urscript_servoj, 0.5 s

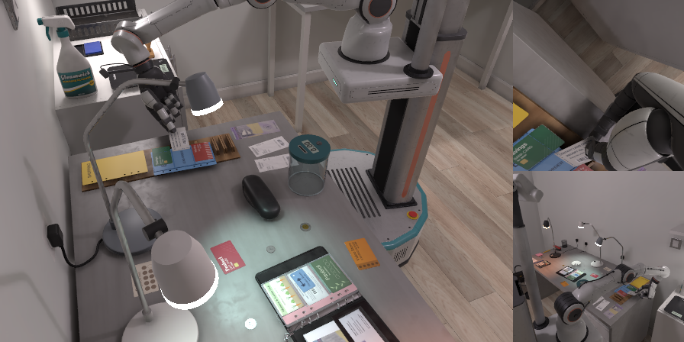R joints -1 74 39 -17 106 34, 715 144 40, -43 75 -50, 1 -55 -84, 0, tips 21 55 177, 23 76 179, 9 64 89, -14 61 79, -31 59 72. Torso joints 506. Base. Camera 618 1254 809, -11 -74 -66, -99 16 -1
servoj([-0.0216, 1.2981, 0.6730, -0.3040, 1.8503, 0.6016])
rq_move(255)
set_thumb([0.021, 0.055, 0.177])
set_index([0.023, 0.076, 0.179])
set_middle([0.009, 0.064, 0.089])
set_ring([-0.014, 0.061, 0.079])
set_little([-0.031, 0.059, 0.072])
set_torso([0.506])
set_base([0.000, 0.000, 0.0000])

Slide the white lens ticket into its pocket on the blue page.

servoj([-0.0916, 1.2579, 0.7225, -0.4121, 1.7785, 0.7625])
rq_move(249)
set_thumb([0.021, 0.049, 0.177])
set_index([0.022, 0.084, 0.179])
set_middle([0.009, 0.062, 0.101])
set_ring([-0.014, 0.058, 0.087])
set_little([-0.031, 0.057, 0.079])
set_base([0.000, 0.000, -0.0001])
